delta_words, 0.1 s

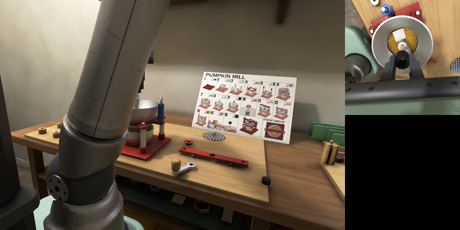R -116 83 658, 0 100 0, 61 0 79, 25. Base. Camera 1117, 1 26 97, 100 -5 0

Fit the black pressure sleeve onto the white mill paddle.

R down 5 close 25 B500500500
